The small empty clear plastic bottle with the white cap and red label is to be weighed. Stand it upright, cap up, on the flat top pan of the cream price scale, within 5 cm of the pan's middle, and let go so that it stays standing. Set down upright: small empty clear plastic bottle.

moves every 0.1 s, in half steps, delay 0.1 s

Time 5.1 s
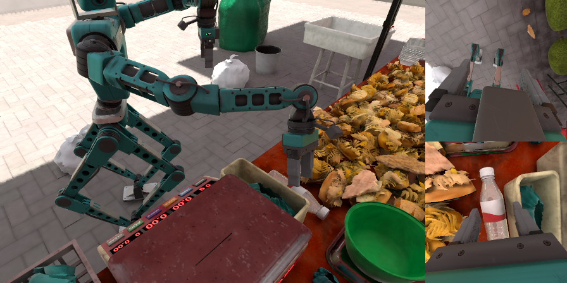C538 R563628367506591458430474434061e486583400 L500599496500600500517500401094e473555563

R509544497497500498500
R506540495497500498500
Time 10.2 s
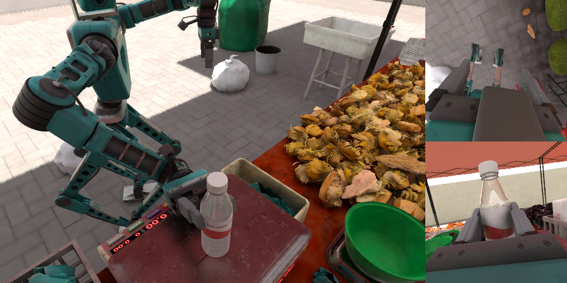C538 R507593316549462421415499448052e424565359 L500599496500600500517500401094e473555563

R500512500
R500514500
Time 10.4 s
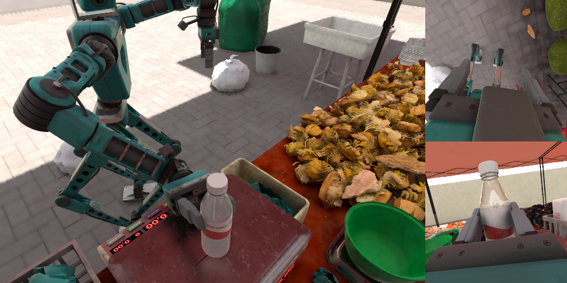C538 R507594316549462421415499448052e425565359 L500599496500600500517500401094e473555563

R498510499
R498508499
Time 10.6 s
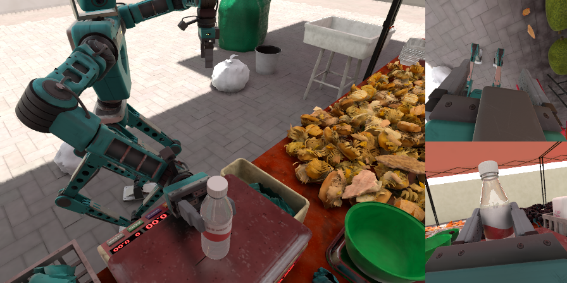C538 R507595316549462421415499448052e425566359 L500599496500600500517500401094e473555563

R500506500
R502504501
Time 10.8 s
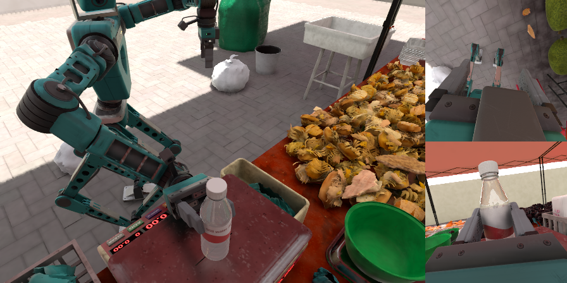C538 R507596316549462421415499448052e426567359 L500599496500600500517500401094e473555563

R502504501500500500516
hold
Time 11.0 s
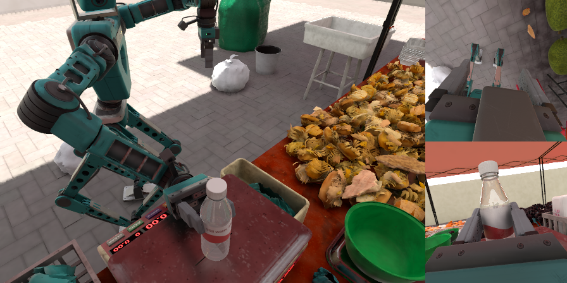C538 R507596316548462421415499448052e426567359 L500599496500600500517500401094e473555563

hold
hold
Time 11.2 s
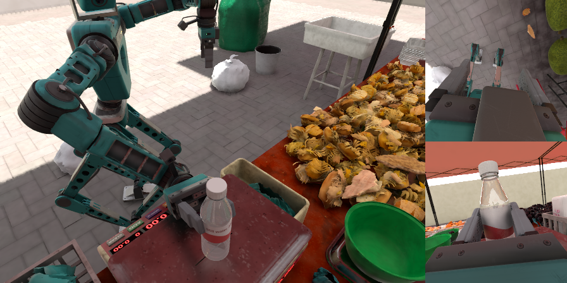C538 R507596316548462421415499448057e426567359 L500599496500600500517500401094e473555563

hold
hold
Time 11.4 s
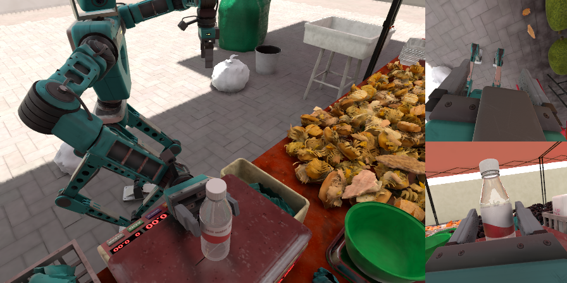C538 R507597316549462421415499448068e426567359 L500599496500600500517500401094e473555563

hold
hold
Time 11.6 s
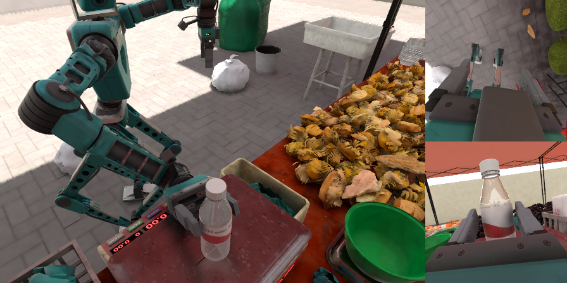C538 R507597316549462421415499448068e426567359 L500599496500600500517500401094e473555563

hold
R491498513501500498526
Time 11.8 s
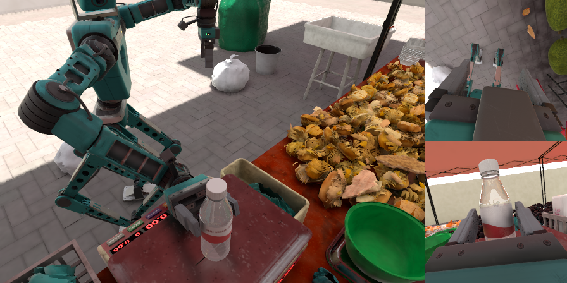C538 R507597316549462421415499448068e426567359 L500599496500600500517500401094e473555563

R480492530
R470484547
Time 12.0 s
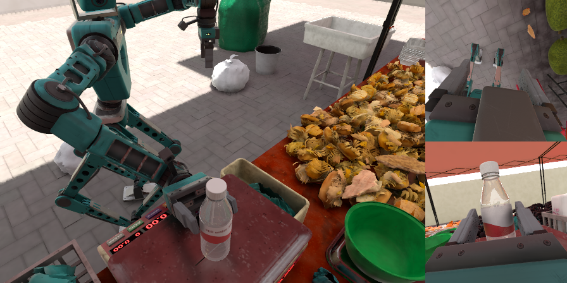C538 R505596318548462421415500448069e426567359 L500599496500600500517500401094e473555563

R464474560500502500500
R462462562
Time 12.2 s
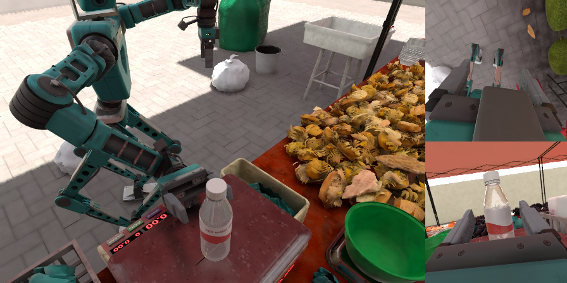C538 R502594324548462421415500448087e424564359 L500599496500600500517500401094e473555563

R465452554
R476456539
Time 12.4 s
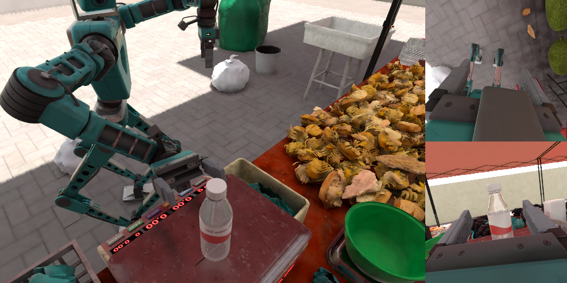C538 R498590331548463421414500448094e420561360 L500599496500600500517500401094e473555563

R485466526
R494480513
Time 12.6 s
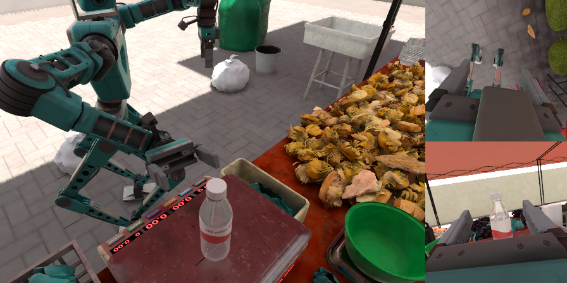C538 R496586334548462421414500448094e417558360 L500599496500600500517500401094e473555563

hold
R500500500
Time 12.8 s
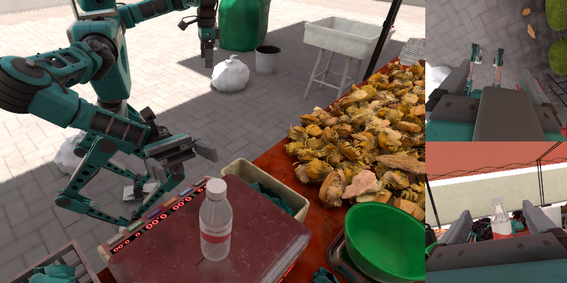C538 R495583336548462421414500448094e416556361 L500599496500600500517500401094e473555563

hold
hold
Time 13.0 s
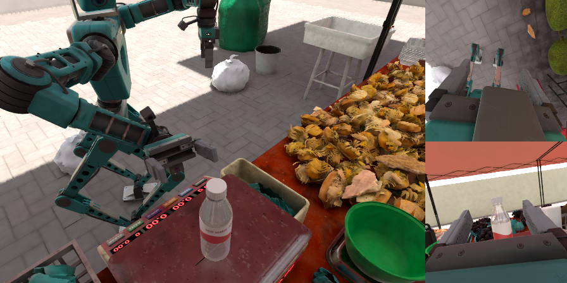C538 R495583336548462421414500448094e416556361 L500599496500600500517500401094e473555563

hold
hold
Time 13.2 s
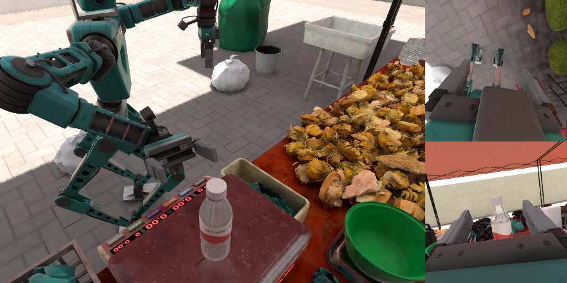C538 R495583336548462421414500448094e416556361 L500599496500600500517500401094e473555563

hold
hold
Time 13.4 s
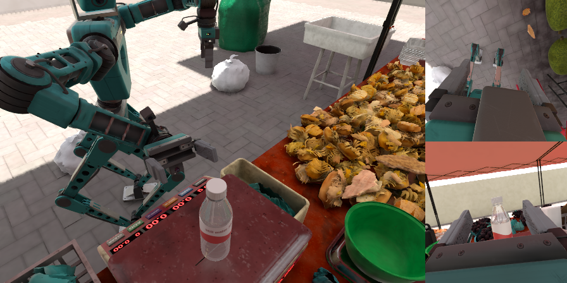C538 R495583336548462421414500448094e416556361 L500599496500600500517500401094e473555563

hold
hold
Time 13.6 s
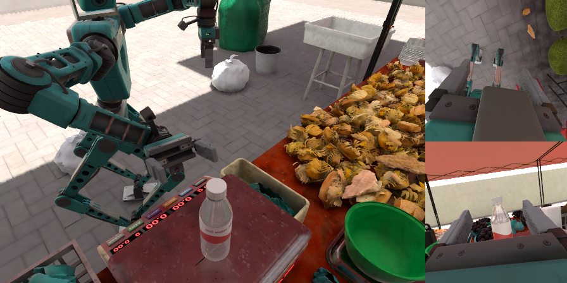C538 R495583336548462421414500448094e416556361 L500599496500600500517500401094e473555563

done
